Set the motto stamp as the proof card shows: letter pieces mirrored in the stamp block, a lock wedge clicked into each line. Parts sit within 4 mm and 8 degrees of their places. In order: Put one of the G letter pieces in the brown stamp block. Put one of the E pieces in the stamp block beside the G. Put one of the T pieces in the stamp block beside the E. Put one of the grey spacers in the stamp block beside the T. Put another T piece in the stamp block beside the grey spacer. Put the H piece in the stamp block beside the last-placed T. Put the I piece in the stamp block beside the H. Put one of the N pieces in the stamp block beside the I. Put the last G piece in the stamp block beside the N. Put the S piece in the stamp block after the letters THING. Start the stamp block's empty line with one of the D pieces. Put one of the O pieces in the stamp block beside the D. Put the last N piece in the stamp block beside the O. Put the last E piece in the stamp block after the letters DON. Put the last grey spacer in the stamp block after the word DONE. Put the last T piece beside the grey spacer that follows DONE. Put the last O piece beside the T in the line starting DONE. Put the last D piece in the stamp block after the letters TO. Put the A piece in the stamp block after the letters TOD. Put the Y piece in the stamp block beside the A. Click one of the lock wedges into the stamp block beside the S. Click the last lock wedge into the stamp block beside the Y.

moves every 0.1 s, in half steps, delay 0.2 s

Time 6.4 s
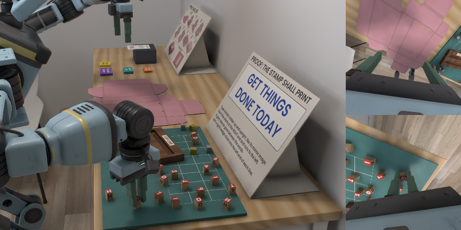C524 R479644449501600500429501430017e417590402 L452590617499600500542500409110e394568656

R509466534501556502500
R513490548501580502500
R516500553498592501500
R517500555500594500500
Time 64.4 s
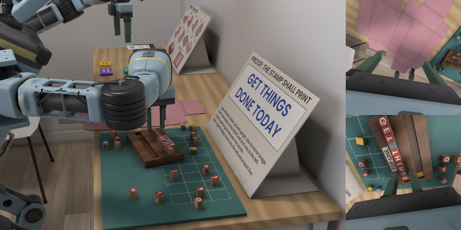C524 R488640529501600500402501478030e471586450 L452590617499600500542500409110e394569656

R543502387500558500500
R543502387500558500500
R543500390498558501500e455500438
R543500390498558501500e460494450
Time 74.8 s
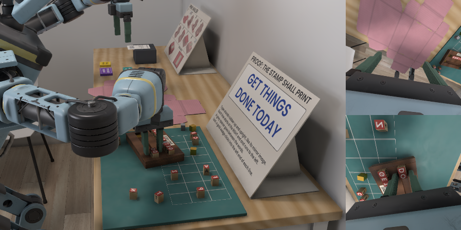C524 R485646507501600501409501459030e461589433 L452590617499600500542500409110e395569656

R500490500
R499480498500502500500
R496474486500504500500
R494474471500508500500
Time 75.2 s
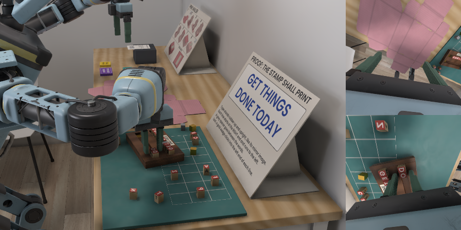C524 R485643507501600501409501460030e461588433 L452590617499600500542500409110e395569656

R489484443500516500500
R485496418500524500500
R481500404500528500500
R479500400500530500500
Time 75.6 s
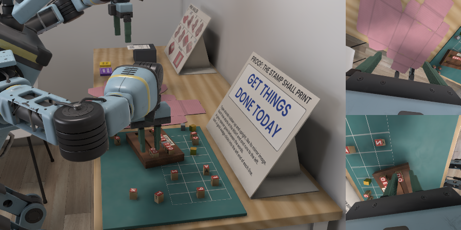C524 R482640495501600501404501471030e452588423 L452590617499600500542500409110e395569656

R480500398498530501500
R480502402498528501500
R482510413498526501500
R486518427500522500500
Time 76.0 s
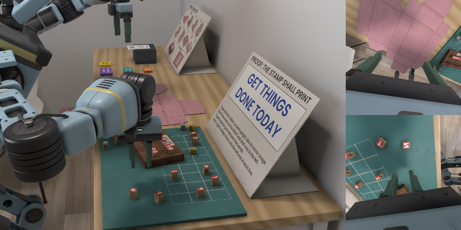C524 R478640473501600500400501493030e433590409 L452590617499600500542500409110e394569656

R491520454500512500500
R496518482500504500500
R500512496498502501500
hold
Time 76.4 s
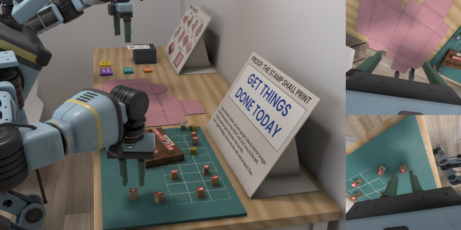C524 R475644462501600501400501503030e423590404 L452590617499600500542500409110e395569656

hold
hold
R500514500502498499500
R498528501
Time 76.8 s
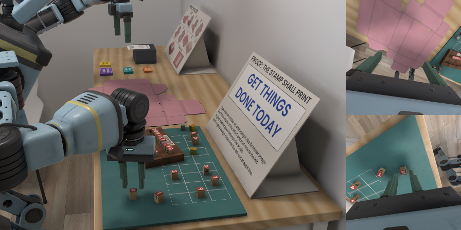C524 R475644462501600500400501504030e423590404 L452590617499600500542500409110e395569656

R498524501
R500514500500500500484
hold
R500502500
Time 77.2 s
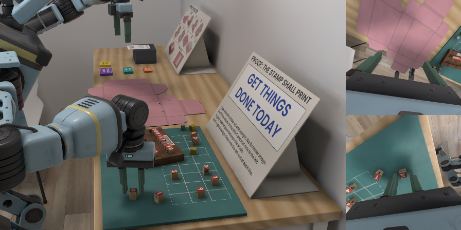C524 R475649462501600501400501503030e423590404 L452590617499600500542500409110e395569656

hold
R500496500
R500478500
R499456503500498500500
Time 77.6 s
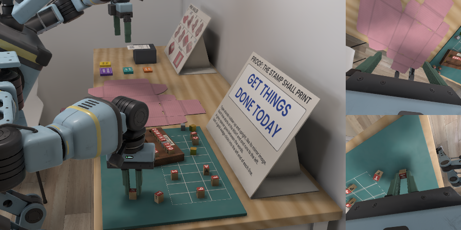C524 R475649462501600501400501503017e423590404 L452590617499600500542500409110e395569656

R502444515500496500500
R506444536500492500500
R511466571498482501500
R515488601498472501500
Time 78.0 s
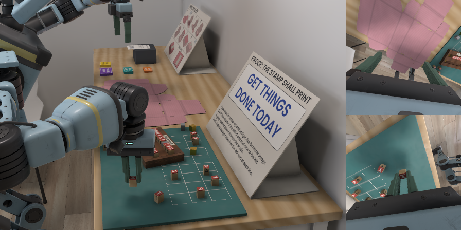C524 R476638466502600501400502500017e426590406 L452590617499600500542500409110e395569656

R518500618501468502500e603490566
R520502624503468501500e602486576
R518504622502468499500e594486585
R516506614502470499500
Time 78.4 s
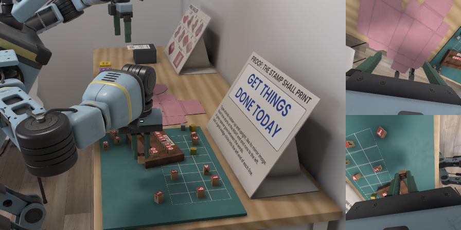C524 R480637490500600501403500477017e448588420 L452590617499600500542500409110e394568656

R512506589502478499500
R508506556500486500500
R504502526500492500500
hold
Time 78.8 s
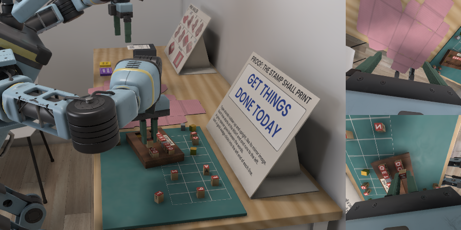C524 R483638510500600501408501460017e462587435 L452590617499600500542500409110e394568656

R500500500502500499500
hold
R500504500
R500516500
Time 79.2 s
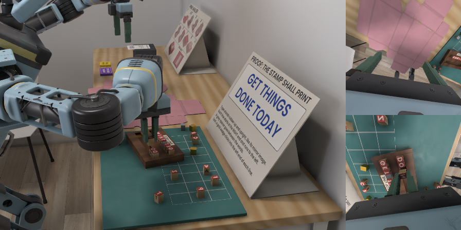C524 R483638511501600501409501459017e463587436 L452590617499600500542500409110e394568656

R501530497500502500500
R501534495
R503528493
R502516496
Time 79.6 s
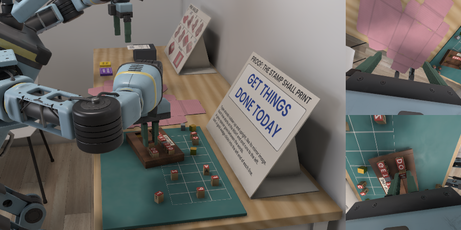C524 R483643510501600501408501460017e462589435 L452590617499600500542500409110e394568656

R501506497500500500515
R500502500497500499513
hold
R500500500500500500500
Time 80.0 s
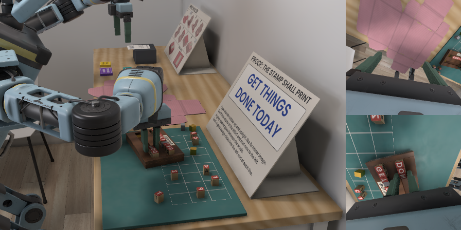C524 R483646510501600501408501460030e462590435 L452590617499600500542500409110e394568656

R502498499
R500488500
R501480502
R512474512500498500500
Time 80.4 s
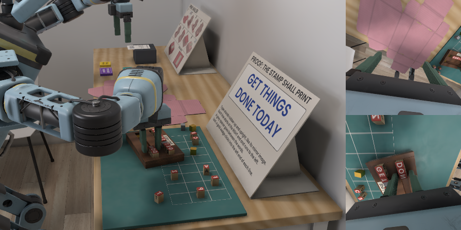C524 R483645510501600501408501460030e462589435 L452590617499600500542500409110e394568656

R527474526500496500500
R554484549500492500500e533484557
R579494571500490500500
R592500585500488500500
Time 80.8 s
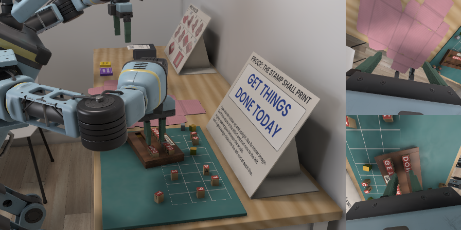C524 R490640516501600501410501457030e466587442 L452590617499600500542500409110e394568656

R594504585500488500500
R585510577502490499500
R570516565502490499500
R546520540
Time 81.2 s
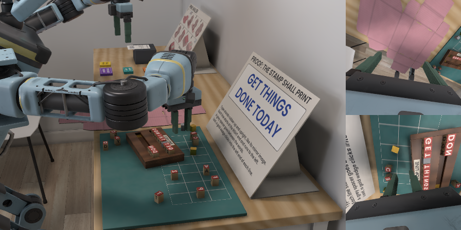C524 R510640533500600501414500450030e475587464 L452590617499600500542500409110e394568656

R520518518
R507512503
hold
hold
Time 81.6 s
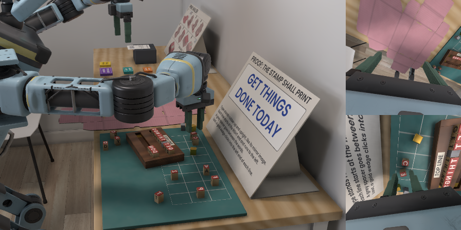C524 R516644539500600501415501447030e476589472 L452590617499600500542500409110e394568656

hold
R501516502499498498500
R502530503
R501526502498498501500
R500514500500498500484
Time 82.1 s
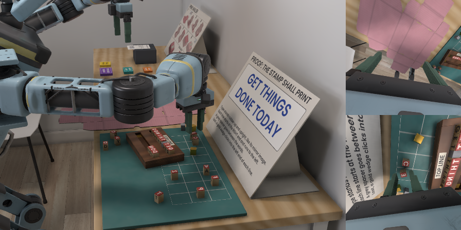C524 R516646539501600500415501447030e476591472 L452590617499600500542500409110e394568656

R500506500
hold
hold
R500496500
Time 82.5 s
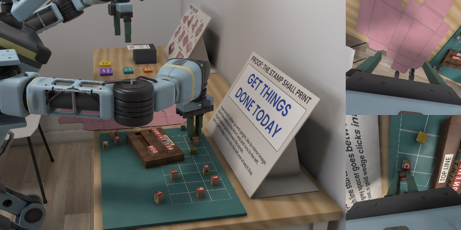C524 R516649539501600500416501446017e476592472 L452590617499600500542500409110e394568656

R500478500
R499456498500502500500
R495444496500512500500e501466497
R489444493500528500500
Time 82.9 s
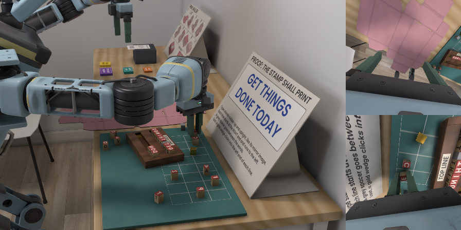C524 R516644539501600500416501446017e476589472 L452590617499600500542500409110e394568656

R480464486500556500500
R472488477499580503500
R465500474499594503500
R463502474500600500500
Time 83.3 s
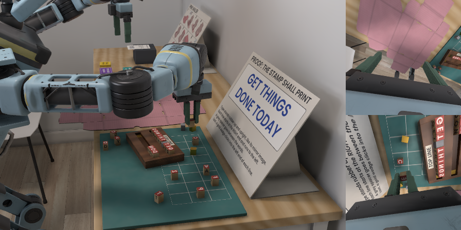C524 R512636536501600500401501484017e476585468 L452590617499600500542500409110e394568656

R463500474500600500500
R463500474500600500500e491492466
R464500473500602500500
R464500473501602502500
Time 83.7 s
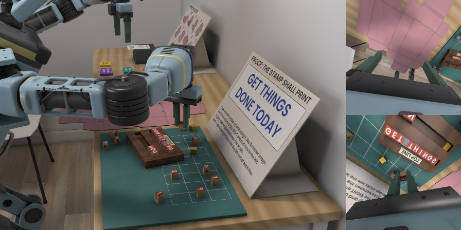C524 R504637530501600499417501556017e474585459 L452590617499600500542500409110e394568656

R463502474499602503500
R463500474498600501500
R463500474500602500500e487494468
R464500473500602500500
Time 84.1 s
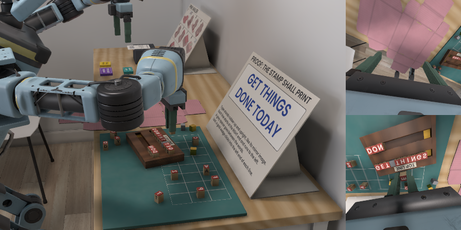C524 R495636524500600499480501598017e471585452 L452590617499600500542500409110e394568656

R463500474501602502500
R463500474501600502500
R464504473500598500500
R467506476500592500500e484500470
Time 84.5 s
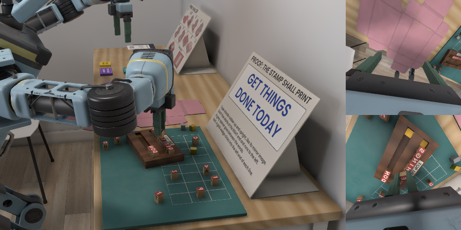C524 R487637518499600500555501584017e467585444 L452590617499600500542500409110e394568656

R475506482499572503500e489494481
R484506489499546503500
R492504495500522500500
hold
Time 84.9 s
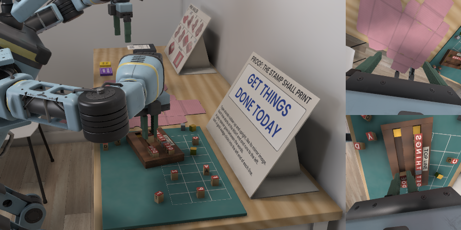C524 R481638514499600500590501543017e465584439 L452590617500600500542500409110e394568656

hold
hold
R502516499500500500500
R502532499501502497500
R502536496
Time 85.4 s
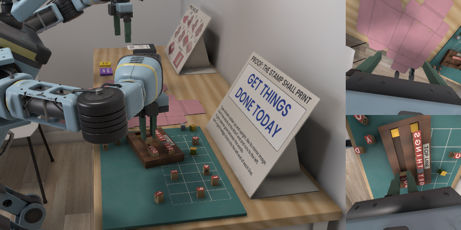C524 R481638514499600500591500541017e465585439 L452590617499600500542500409110e394568656

R503528493
R502516496
R502506499500500500513
hold
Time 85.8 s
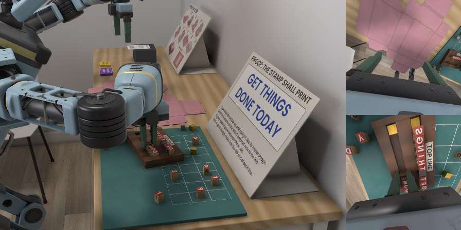C524 R482645513500600500592499540017e464587438 L452590617499600500542500409110e394568656

R500502500
hold
R498498501
R500488500
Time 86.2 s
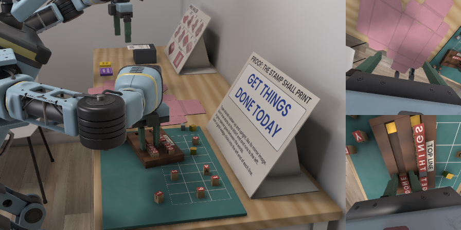C524 R482646513500600500592500540030e464588438 L452590617499600500542500409110e394568656

R501478502500498500500
R507474512500490500500
R517474527500478500500
R532484556500460500500
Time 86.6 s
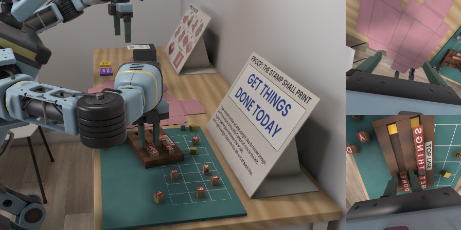C524 R482642514501600500590499543030e465586439 L452590617499600500542500409110e394568656

R547496581500442500500
R556500595500430500500e540494595
R558500598500426500500e534492606
R559500600502426499500e527496610
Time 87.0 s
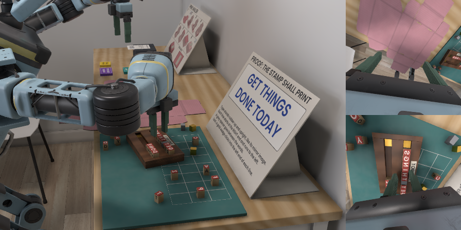C524 R492640530500600500566500576030e472585455 L452590617499600500542500409110e394569656

R558502598502426499500
R550512586501434497500
R544516572501446497500
R527520544502466499500
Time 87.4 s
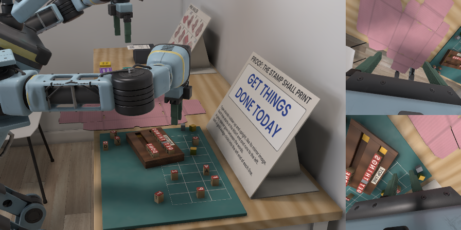C524 R504640551499600500517500599030e477585479 L452590617499600500542500409110e394568656

R513518520502486499500
R506512506
hold
hold
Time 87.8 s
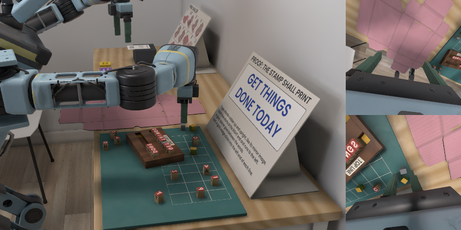C524 R508644557500600500501500600030e477587486 L452590617499600500542500409110e394568656

R499500498500498500500
hold
hold
R503516501499502498500
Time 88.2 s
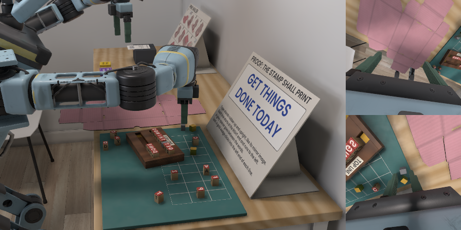C524 R508644557500600501500499600030e477587486 L452590617499600500542500409110e394568656

R504530502
R503528501
R502514499502500499484
R500506500
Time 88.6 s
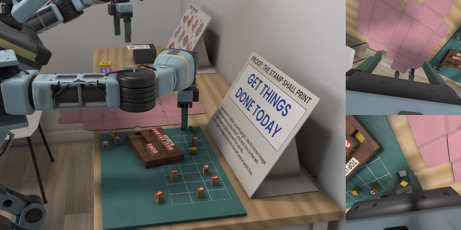C524 R509649557500600500501500600030e477590487 L452590617499600500542500409110e394569656

hold
hold
R500496500
R500478500
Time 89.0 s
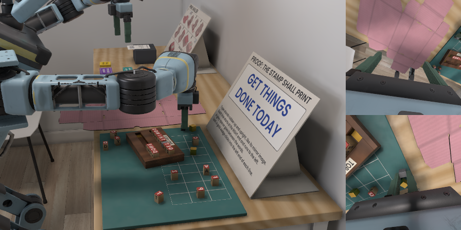C524 R509649557501600501501499600017e477590486 L452590617499600500542500409110e394568656

R499456498500498500500
R495444491499488498500
R486444481500474500500
R473464463500448500500
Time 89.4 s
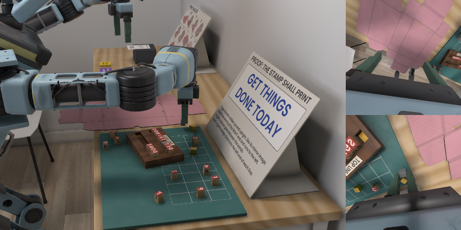C524 R508641557501600501497499600017e477586485 L452590617499600500542500409110e394568656

R463486447500424500500
R458500439500414500500
R453502435500408500500e491496428
R453500435498406501500
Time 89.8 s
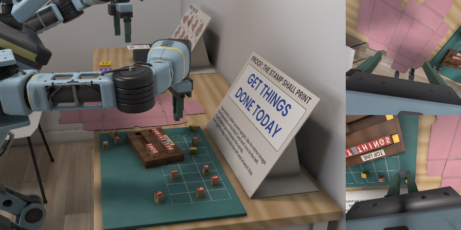C524 R501637546501600501448499585017e476585472 L452590617499600500542500409110e394569656

R453500435498406501500
R453500435500406500500
R453502435500406500500
R454504437498408501500
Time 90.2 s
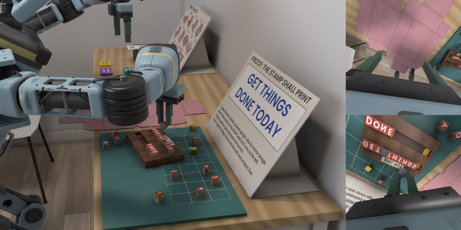C524 R490637532500600501404500530017e473585456 L452590617499600500542500409110e394569656

R456506440498414501500e474504443
R467508454498434501500e477500451
R480506470500458500500
R490504487500480500500
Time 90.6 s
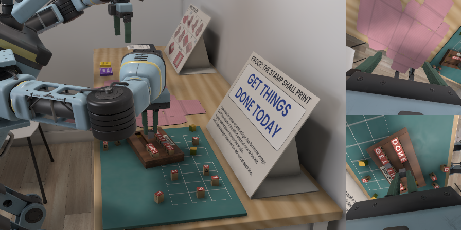C524 R481638519500600501405500468017e467586443 L452590617499600500542500409110e394568656

hold
R500500500499500503500
hold
hold
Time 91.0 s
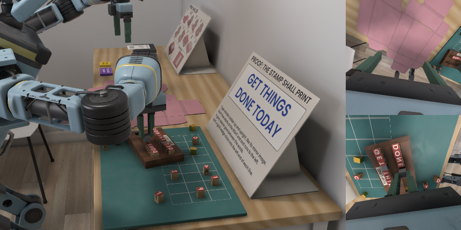C524 R479638518499600501408500460017e466587441 L452590617499600500542500409110e394568656

R503516501499500498500
R504532502500500496500
R504534500500500496500
R502526496
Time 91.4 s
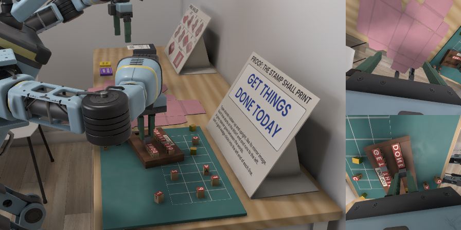C524 R480642518500600500409500460017e466588441 L452590617499600500542500409110e394568656

R501514495
R501508497500500500514
R500502500500500500513
hold
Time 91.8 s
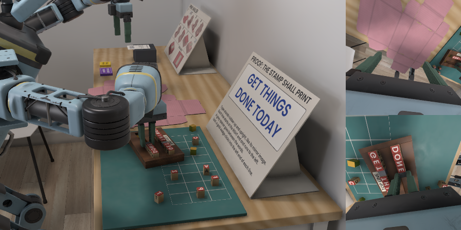C524 R480645517501600500408501460023e466589441 L452590617499600500542500409110e394568656

hold
R500498500
R500490500
R501480497
R503474486500498500500
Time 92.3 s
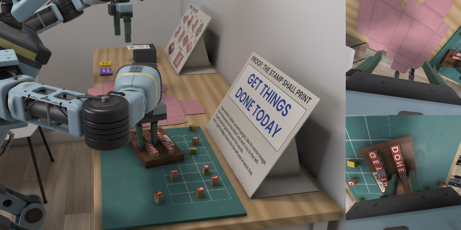C524 R480645517501600500408501460030e466589441 L452590617499600500542500409110e394568656

R506474471500494500500
R511482442500488500500
R516494415500484500500
R517500401500482500500
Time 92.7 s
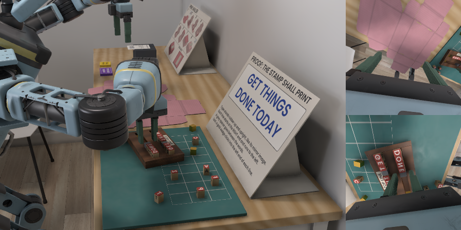C524 R481640512501600501410501457030e462588435 L452590617499600500542500409110e394568656

R518500395500482500500
R521500396498482501500
R521500396498480501500
R520500394500480500500
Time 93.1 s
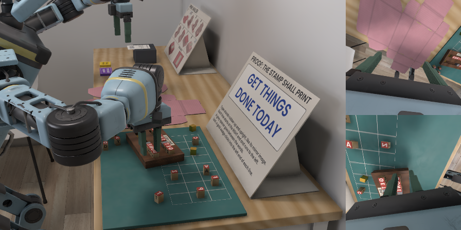C524 R485639490501600501417502445030e448589419 L452590617499600500542500409110e394568656

R518502395500482500500
R516510408499482498500
R515518425499486498500
R510520454498492501500
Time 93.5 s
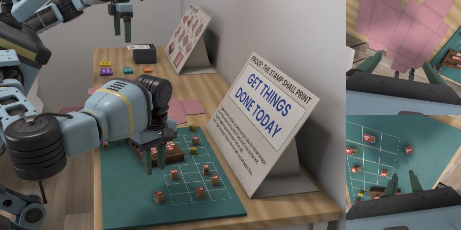C524 R489640467501600501426501433030e434589410 L452590617499600500542500409110e394568656

R505518481498496501500
R503510493e497506499
Re499506498
R498500501
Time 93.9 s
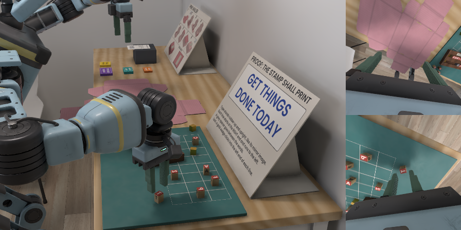C524 R491644458501600501430501429030e431589408 L452590617499600500542500409110e394569656

hold
R500504500
R501516502
R499526503500498500500
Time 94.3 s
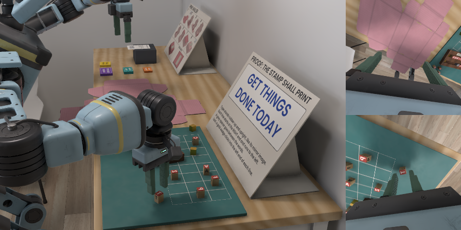C524 R491644458501600501430501429030e431589408 L452590617499600500542500409110e394569656

R499524503
R498516501500500500484
hold
hold
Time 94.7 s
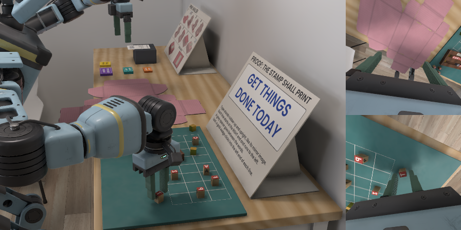C524 R491649459501600501430501428030e432590408 L452590617499600500542500409110e394569656

hold
R500496500
R500478500
R499456503
